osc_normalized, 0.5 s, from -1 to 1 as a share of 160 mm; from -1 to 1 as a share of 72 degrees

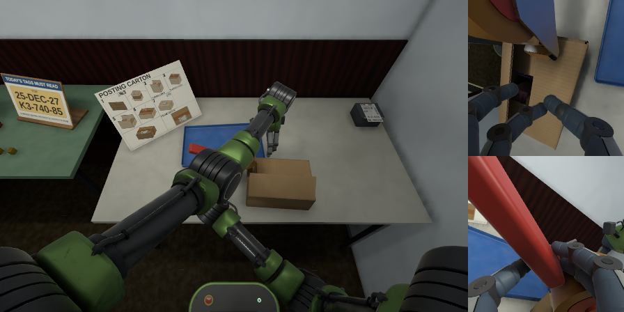R 574 62 237, 97 -24 -6, -15 -75 64, 18, tips 0 -17 145, 12 14 146, -12 22 147. L 629 -140 207, -37 0 -93, 93 4 -37, 11, tips 0 6 146, 12 -41 146, -12 -5 147. Base. Head 0 55. Camera 106 -1 900, 57 0 -82, 0 -100 0

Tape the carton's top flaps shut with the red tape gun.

[0.012, 0.188, -0.067, -0.130, 0.020, 0.009, 0.95, 0.000, 0.000, 0.000, 0.000, 0.000, 0.000, 0.000, 0.000, 0.000, -0.165, -0.211, -0.193, 0.020, -0.055, -0.058, 0.90, 0.000, 0.000, 0.000, 0.000, 0.044, 0.000, 0.000, 0.000, 0.000, 0.000, 0.000, 0.000, 0.000, 0.000]
